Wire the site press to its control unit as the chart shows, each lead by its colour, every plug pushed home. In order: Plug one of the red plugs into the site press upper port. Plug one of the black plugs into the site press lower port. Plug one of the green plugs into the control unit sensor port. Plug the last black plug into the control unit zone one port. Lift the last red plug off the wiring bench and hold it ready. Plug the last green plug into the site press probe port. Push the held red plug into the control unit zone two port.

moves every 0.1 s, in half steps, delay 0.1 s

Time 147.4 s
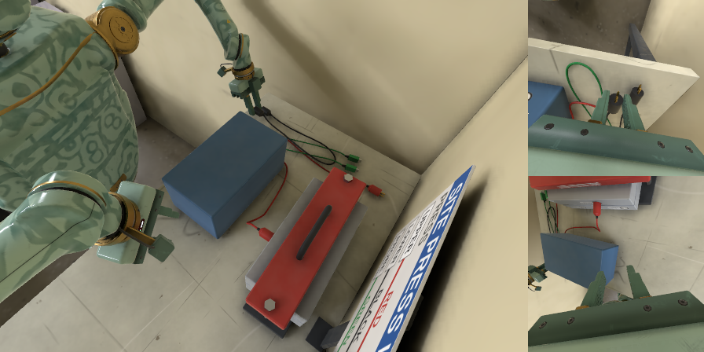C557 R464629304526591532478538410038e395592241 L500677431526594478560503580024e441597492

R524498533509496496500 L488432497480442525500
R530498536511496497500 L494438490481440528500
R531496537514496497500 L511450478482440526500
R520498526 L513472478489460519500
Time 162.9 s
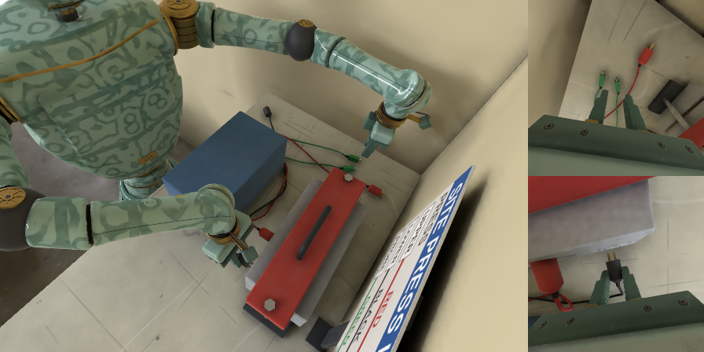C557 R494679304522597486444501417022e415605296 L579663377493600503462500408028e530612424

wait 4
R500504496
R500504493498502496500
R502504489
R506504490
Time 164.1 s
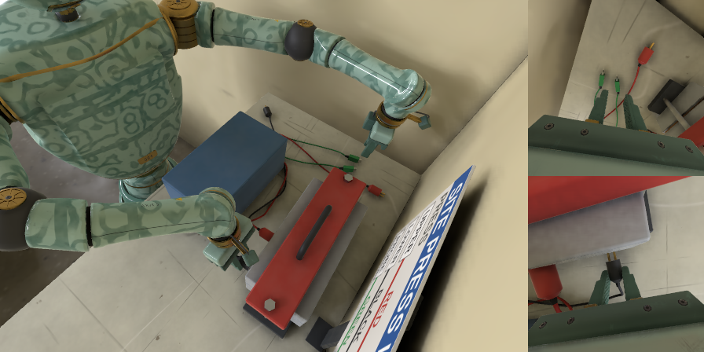C557 R495680302523596487443502418022e415605296 L579663377493600503462500408028e530612424

R516502489
R517500487
R520500486
R524500484
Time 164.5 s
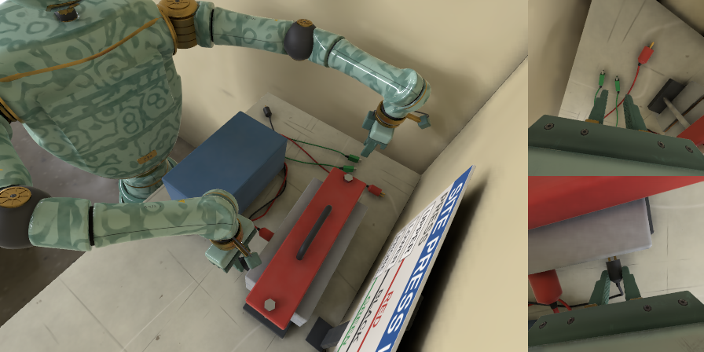C557 R496680301522597487444502417022e416606297 L578663377493600503462500408028e530612424

R525500482
R525500482
R525500482
hold
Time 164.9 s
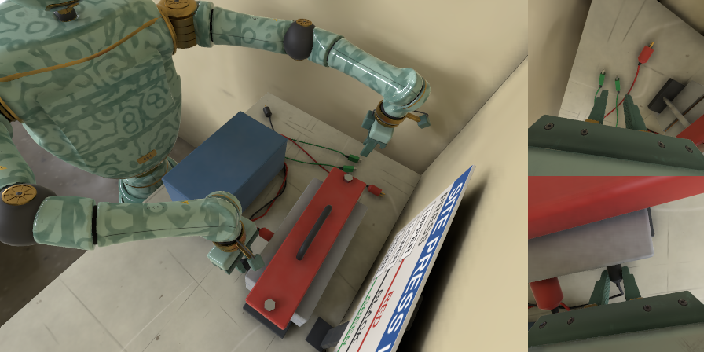C557 R497680300522597488444502417022e417607298 L578662377493600503462500408028e530612424

R504502498500500500500
hold
hold
hold
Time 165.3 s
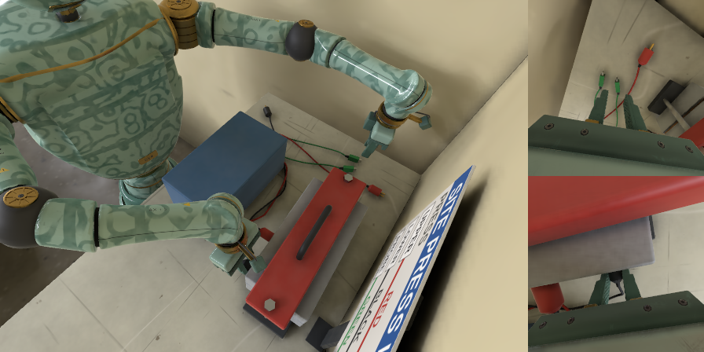C557 R498680300521597488444502417022e417607297 L579663377492600503462500408028e530612424

hold
hold
R499502502
R495502504
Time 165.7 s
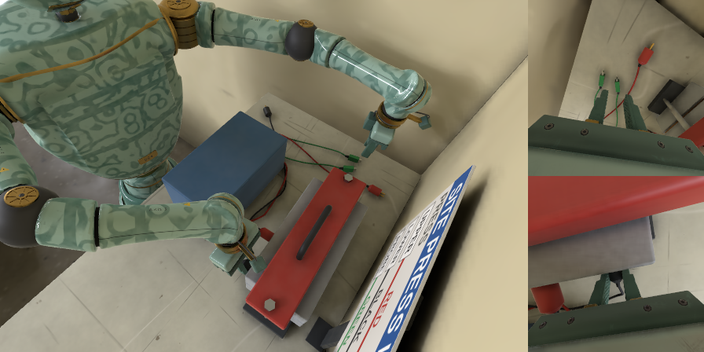C557 R498680300521597488444502417022e417607298 L579663377492600503462500408028e530612424

hold
hold
hold
R497498501
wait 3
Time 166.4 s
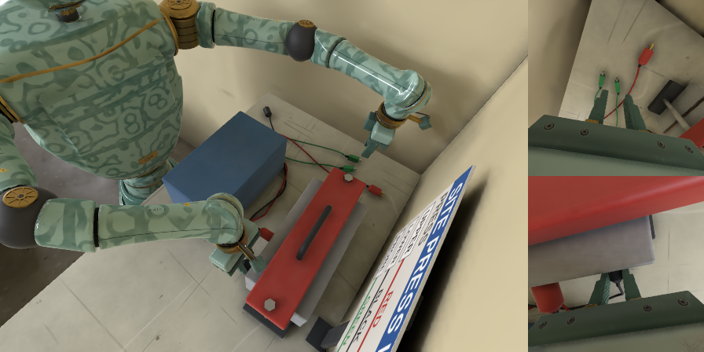C557 R498680300521597488444502417022e417607297 L579663377492600503462500408028e530612424

R497498501500500500516 L496506500500474500500
L493518500500448500500
L490536501498452499500
R499492502 L489552503498470499500
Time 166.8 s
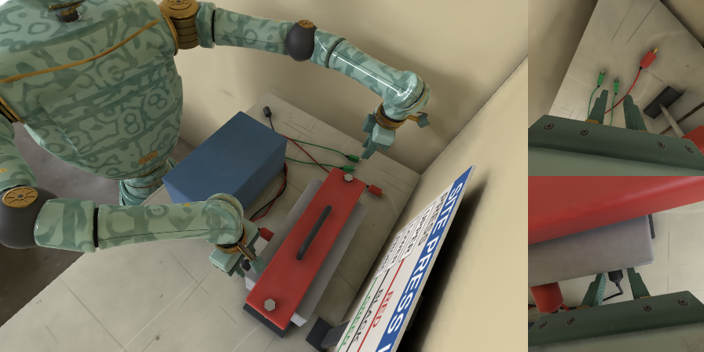C557 R497680300521597488444502417038e417607297 L579665376492600502479500402028e530613424

R495466504 L489558503500486500500
R491432507 L492550502
R490400506 L496530500
R483384506500502500500
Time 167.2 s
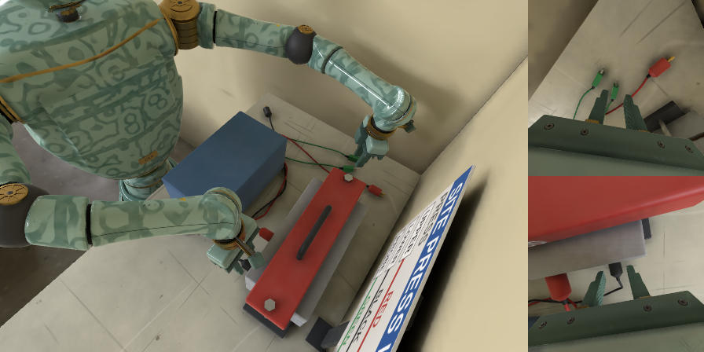C557 R497673301522597488444502417038e415602297 L577676377491600501493500400028e530618427

R458394508508502498500
R428414511519502492500
R404432512533504487500
R392440517541506485500
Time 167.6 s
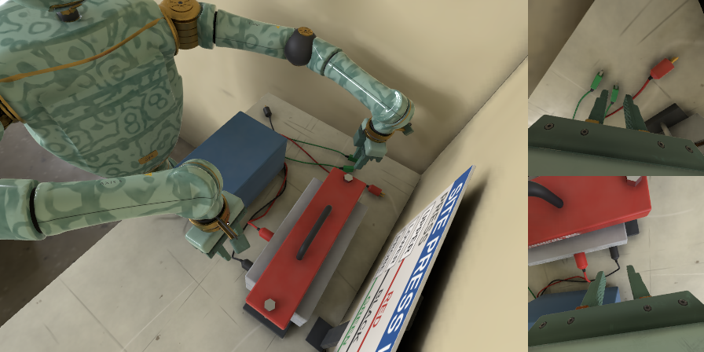C557 R486650303526596496443511419038e398589288 L577678377491600501493500400028e530619427

R389436518536504487500
R395432516524502491500
R406436513513502498500
R418446512506500501500
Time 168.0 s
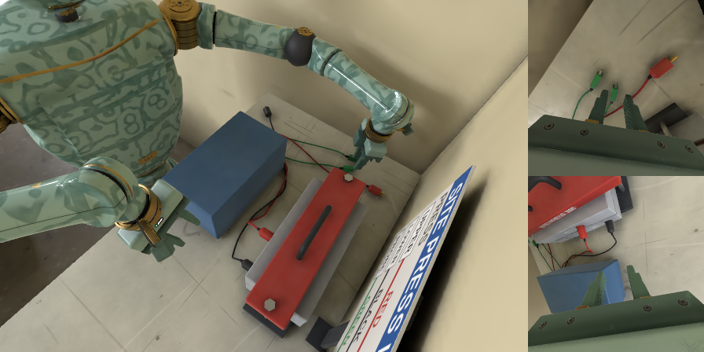C557 R467639306535593514443532424038e378589280 L577677376492600501493500400028e530619427

R434456509
R450468505
R472482504
hold
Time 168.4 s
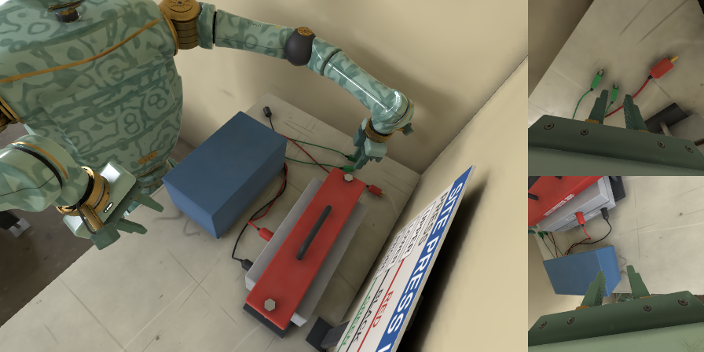C557 R453629308535592516443534425038e364586280 L577677377492600501493500400028e530619427

hold
hold
hold
hold
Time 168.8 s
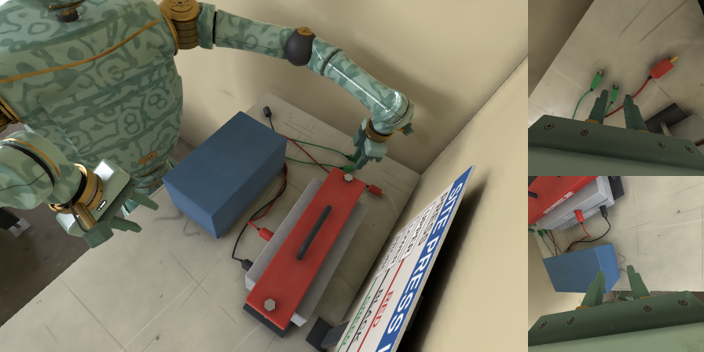C557 R451629308534593516443534425038e364586280 L577677377492600501493500400028e530619427

L499516502500498500500
L501534503
L501542503
L499540502
